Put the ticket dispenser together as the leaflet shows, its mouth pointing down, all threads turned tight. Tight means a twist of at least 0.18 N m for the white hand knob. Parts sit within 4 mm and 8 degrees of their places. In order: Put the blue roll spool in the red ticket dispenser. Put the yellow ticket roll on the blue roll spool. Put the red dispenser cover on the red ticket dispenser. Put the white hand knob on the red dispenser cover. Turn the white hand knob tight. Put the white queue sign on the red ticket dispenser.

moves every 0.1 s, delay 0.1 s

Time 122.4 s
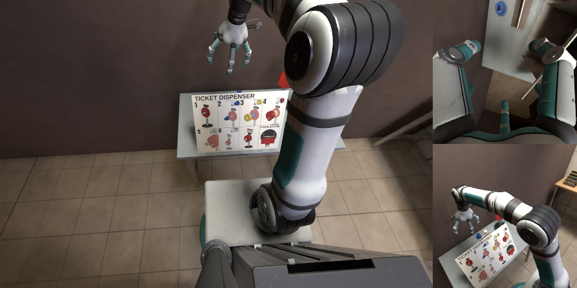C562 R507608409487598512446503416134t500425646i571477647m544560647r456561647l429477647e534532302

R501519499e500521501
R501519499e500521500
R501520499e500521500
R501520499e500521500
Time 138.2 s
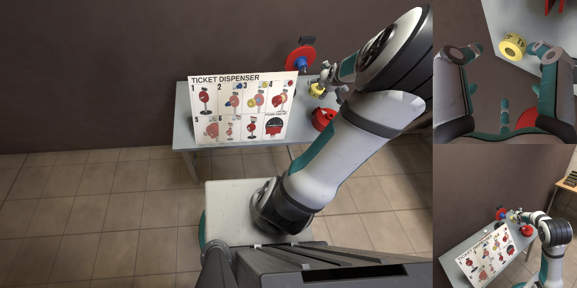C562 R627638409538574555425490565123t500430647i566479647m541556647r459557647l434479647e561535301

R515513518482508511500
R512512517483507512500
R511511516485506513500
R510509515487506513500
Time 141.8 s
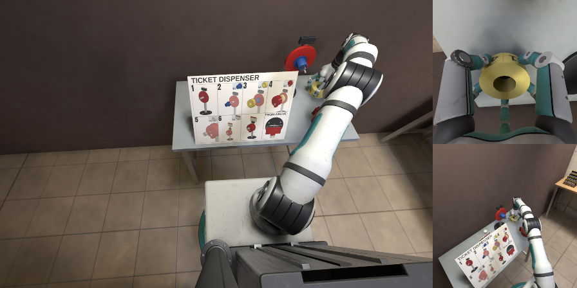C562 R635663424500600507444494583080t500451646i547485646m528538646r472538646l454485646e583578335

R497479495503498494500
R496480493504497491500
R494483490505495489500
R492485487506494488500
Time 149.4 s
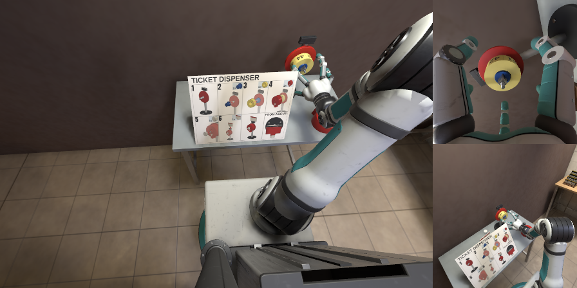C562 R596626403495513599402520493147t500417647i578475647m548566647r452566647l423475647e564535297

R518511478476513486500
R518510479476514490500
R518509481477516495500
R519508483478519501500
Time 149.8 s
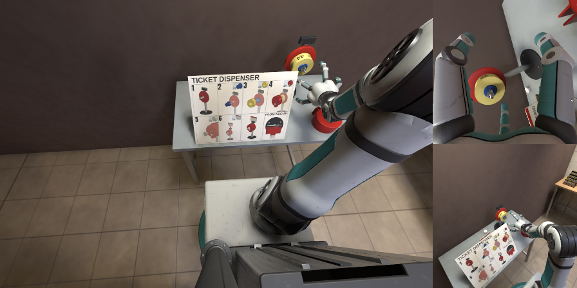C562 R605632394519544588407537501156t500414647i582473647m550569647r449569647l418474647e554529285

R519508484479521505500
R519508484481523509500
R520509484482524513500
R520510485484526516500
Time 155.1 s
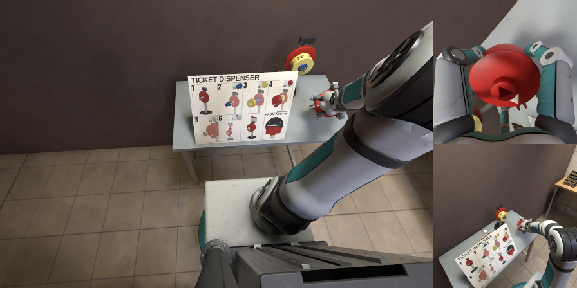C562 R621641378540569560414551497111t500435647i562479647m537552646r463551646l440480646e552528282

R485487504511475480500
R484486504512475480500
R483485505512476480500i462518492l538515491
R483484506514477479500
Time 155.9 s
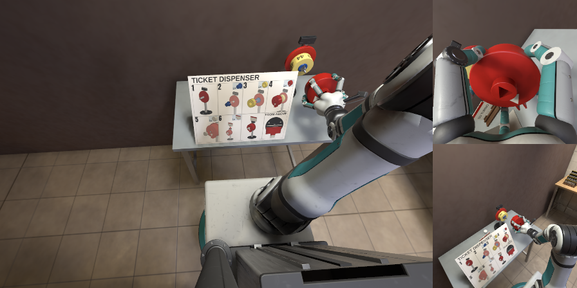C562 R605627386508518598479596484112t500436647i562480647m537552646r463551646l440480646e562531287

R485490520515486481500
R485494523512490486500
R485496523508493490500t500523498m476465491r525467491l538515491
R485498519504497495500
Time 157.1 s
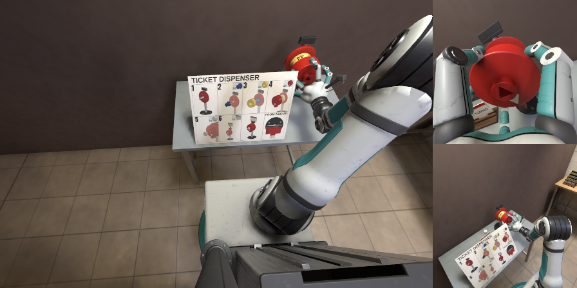C562 R592623402489496599509600505112t500436647i562480647m537552646r463551646l440481646e567537300

R500498501
R500498504
R499498510500500501500
R498499514
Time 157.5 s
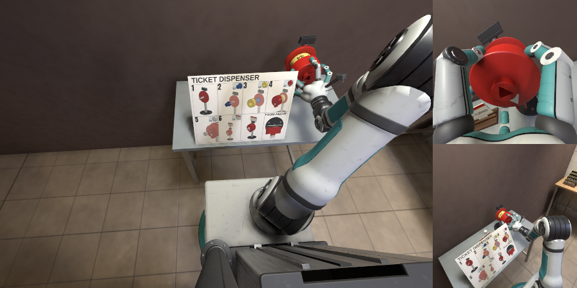C562 R592623403489496599509600505112t500436647i562480647m537552646r463551646l440481646e567537300

R498499515t500522498i463518492m476466492r526466491l537516491
R499499514
R499498511
R499499508m476465491r526467491
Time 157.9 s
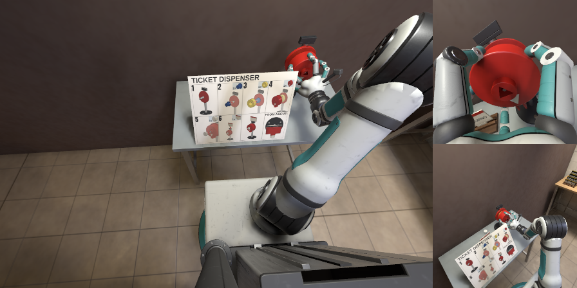C562 R591623411489496599508600504112t500436647i562480647m537552646r463551646l440481646e567539304

R500499507
R500499507
R499499505
R499498503
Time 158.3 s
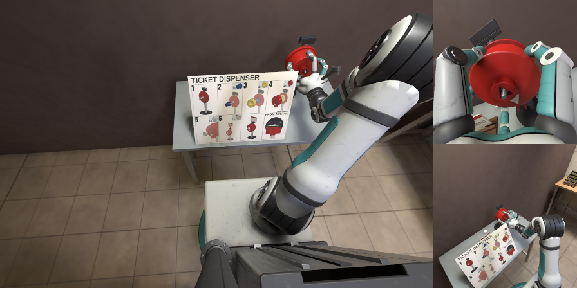C562 R591623414489496599508600504112t500436647i562480647m538552646r463551646l440481646e567539305

R500498501
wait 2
Rt500511500i481510499m487482499r513482498l519508498
Rt500501500i500500501m500500501r500500501l500500501
Rt500499500i501500500m500501500r500501500l499500500
R500499500500500501500
Rt500499500m500499500r500499500
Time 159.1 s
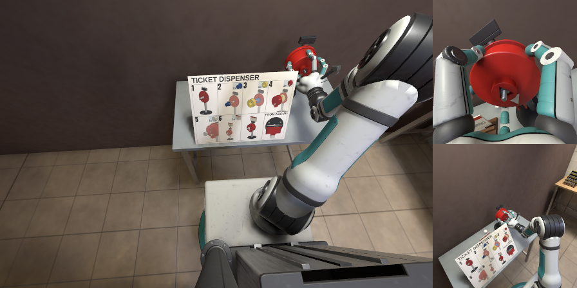C562 R591623414490496599508600504116t500435647i564480647m539555647r462554647l438481647e567539306

Rt500499500i501500500m500499500r500499500l500499500
R500499500t500495500i504499500m503503500r497503500l496498500
Rt500492500i509497500m505506500r495507500l491496500
R500499498t500490500i510496500m507509500r492510500l489496500
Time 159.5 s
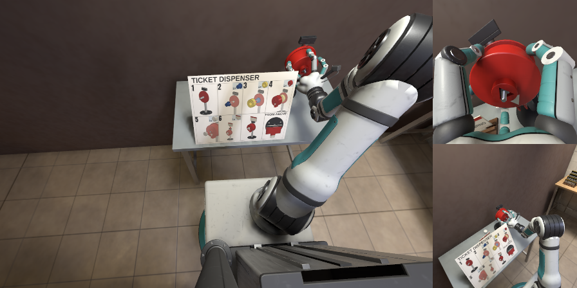C562 R591623415490496599507600504121t500431647i567479647m540556647r460555647l436479647e567540306

R500500496i506498500m504505500r495506500
R500499490501500499500i501499500r498502500l497499500
R501499484
R501499479
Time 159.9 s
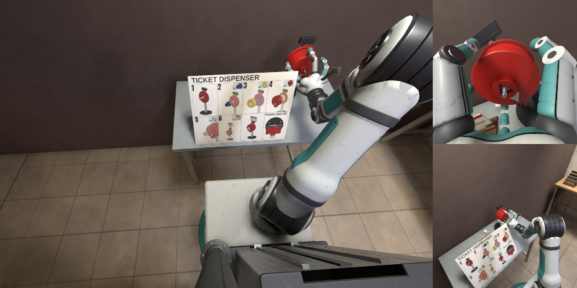C562 R591623412490496599508600505138t500423647i574476647m545562647r454562647l427476647e567539305

R501499478
R501499482
R501499489
R501499494
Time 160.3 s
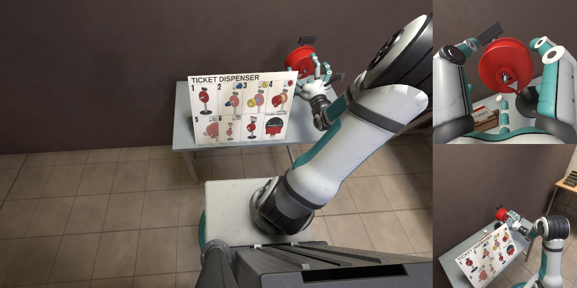C562 R592623404490496599508600505138t500423647i573476647m545562647r454562647l427476647e567537302

hold
hold
hold
R504497497t500506500i498501500m498497500r502498500l503501500
R509495494499501499500t500509500i494502500m496495500r504495500l507502500
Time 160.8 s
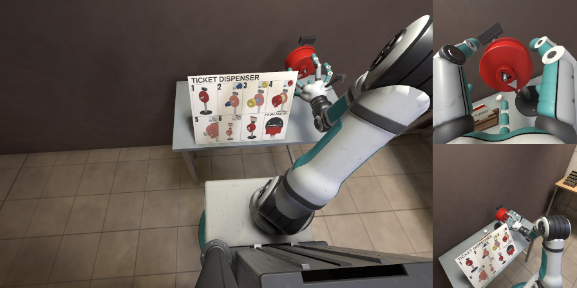C562 R592623403489496599508600505138t500423647i573476647m545562647r455562647l427476647e567537301

R515490491497502496500t500511500i491503500m494492500r506492500l509503500
R518485490495503493500t500508500i490503500m494491500r506491500l510503500
R517477491492505488500t500505500i489504500m494491500r507491500l511503500
R514471493488508485500t500504500i489504500m494491500r507491500l511504500
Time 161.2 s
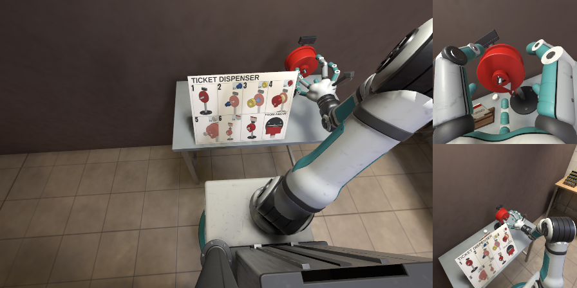C562 R598619400492500600514599501118t500434647i565479647m540555647r460555647l436479647e565534295

R507465498486511486500t500504500i489504500m493491500r507491500l511504500
R500463503486512489500t500506500i489503500m493491500r507491500l511504500
R493462507487513494500t500507500i489503500m493490500r507491500l511503500
R487463511488514499500t500508500i489503500m493490500r507490500l511503500
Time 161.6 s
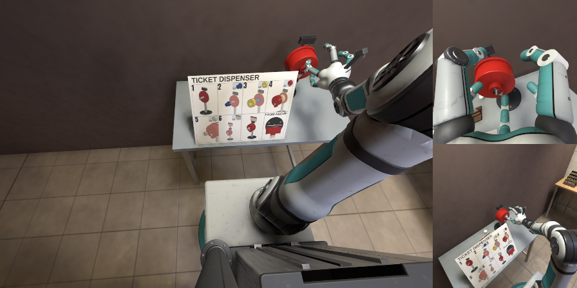C562 R602606400508519598532593479097t500440647i552483647m532544647r468544647l449484647e549527278

R480468514489514505500t500509500i489504500m493490500r507490500l511503500
R474474517489513508500t500510500i489504500m493490500r507490500l511504500
R468483519488511510500t500510500i495502500m497496500r503496500l505502500
R463493519486510510500t500511500i495502500m497496500r503496500l505502500
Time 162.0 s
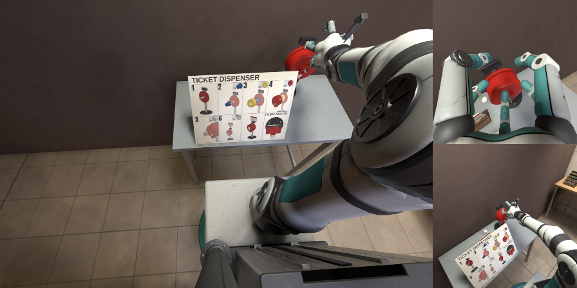C562 R594592406526536590521588458071t500451647i539487647m524532647r477533647l462487647e540526266

R458505520482508509500t500511500
R453515521479506507500t500505498i490503497m494492497r506492497l509503497
R452527523476503505500t500501500i498500500m499499500r501499500l501500500
R456534525474501504500t500502500
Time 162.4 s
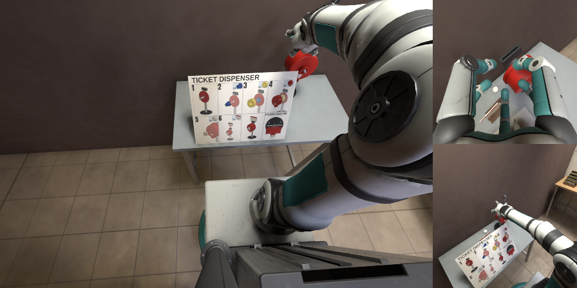C562 R576594414530561573503576435054t500463646i533490646m520528646r480528646l468490646e542526272

R463542526475500505500t500509498i491503497m495493497r505492497l509503497
R469546527476501506500t500501500i502500500m501501500r499501500l499500500
R478550527479505509500t500499501
R485552526482509512500l494498502
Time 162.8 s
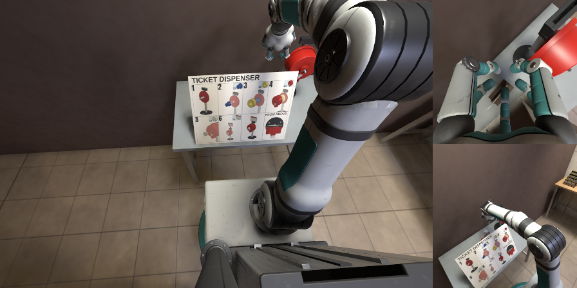C562 R558612425526586545498547412044t500468645i527491645m517524645r483523645l473491645e541532298

R491554523484514515500
R495555521486519517500
R498552517489521516500
R499545513491520514500
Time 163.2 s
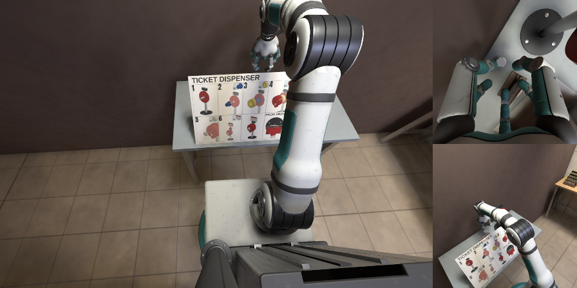C562 R552636435512598517472519406053t500465647i533490646m520528646r480528646l467489647e542548326

R499532508494516511500
R500520504496510507500
R500509502499505504500
hold
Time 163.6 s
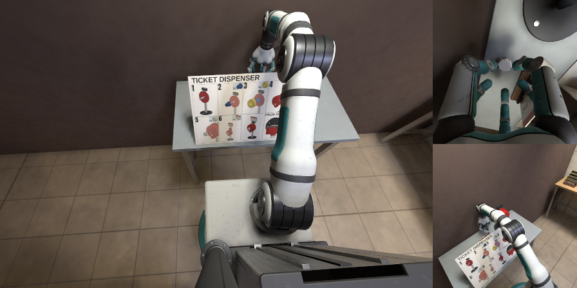C562 R551652438498600504448503415053t500465647i533490646m520528646r480528646l467489647e546562337

hold
R501499499500500500500
R501499499
hold
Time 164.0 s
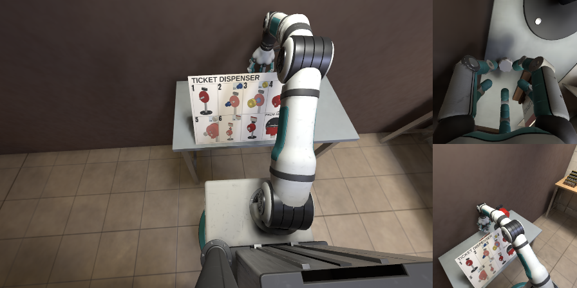C562 R551653439497600504446502416053t500465647i533490646m520528646r480528646l467489647e546563338

R500503499
R500508499
R500516499
R500523500
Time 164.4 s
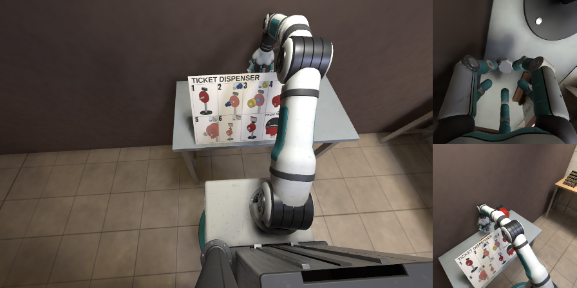C562 R551655439497600504446502416053t500465647i533490646m520528646r480528646l467489647e546563339

R500525500
R500522499
R500514499
R501509499
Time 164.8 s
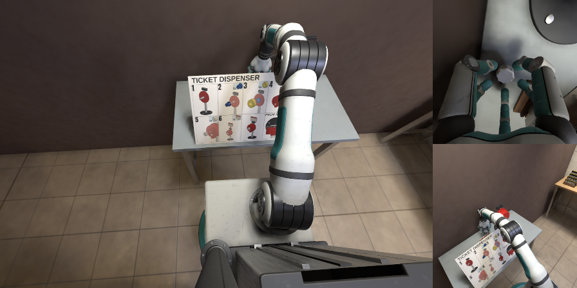C562 R551666439497600504447502416053t500465647i533490646m520528646r480528646l467489647e546567341

R501504499
hold
hold
R500499499t500502499l501500500
Rt500505499i496501500m498497500r502497500l504501500
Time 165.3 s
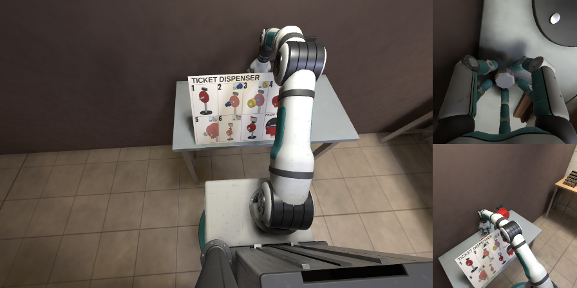C562 R551668439497600504447502416053t500465647i533490646m520528646r480528646l467489647e546568341

Rt500508500i493502500m496495500r504494500l507502500
Rt500510500i490503500m494492500r506492500l510503500
Rt500511500i489503500m493491500r507491500l511504500
Rt500502499i497501499m498498499r502498499l503501499
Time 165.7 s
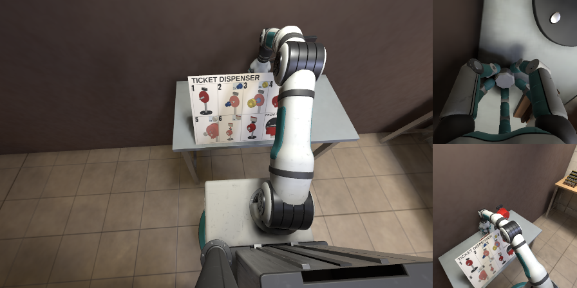C562 R551668439497600504447502416034t500476647i525492647m515521646r485521647l476492647e546568341

Rt500508496i487504494m493490494r508489494l513504493
Rt500517490i475508484m485480485r515479485l526508484
Rt500524485i467511476m480473478r520473477l533510476
Rt500523486i468510477r519474478l532510477
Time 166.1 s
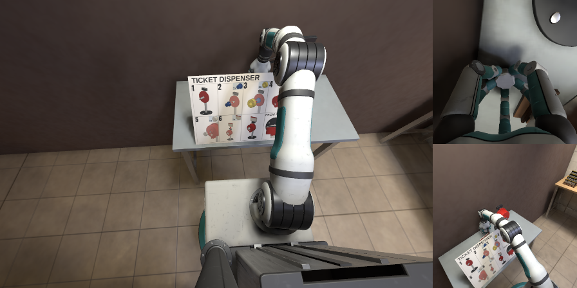C562 R551668439497600504447502416029t500478645i523493645m514518645r486518645l478493645e546568341

Rm481475480l532509478
Ri468509478r519475479
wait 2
R501495499
R501491499
R501481498502498498500
